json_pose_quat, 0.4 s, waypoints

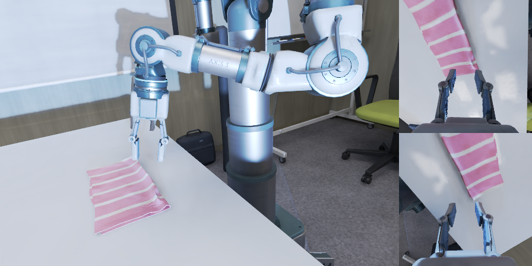R 305 -94 116, 25 1 -97, 90 -36 23, 42. L 342 104 113, 20 -5 -98, -91 36 -20, 41. Base. Camera 435 599 334, -37 -86 -36, -90 43 -10
{"right": {"position": [0.305, -0.094, 0.116], "rotation": [0.067, 0.819, 0.560, 0.107], "gripper": 0.042}, "left": {"position": [0.342, 0.104, 0.113], "rotation": [0.067, -0.561, 0.821, -0.078], "gripper": 0.041}, "base": [0.000, 0.000, 0.000]}

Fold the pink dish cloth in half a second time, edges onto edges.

{"right": {"position": [0.337, -0.069, 0.114], "rotation": [-0.007, 0.932, 0.357, 0.067], "gripper": 0.053}, "left": {"position": [0.414, 0.078, 0.109], "rotation": [-0.021, -0.357, 0.934, -0.018], "gripper": 0.053}}
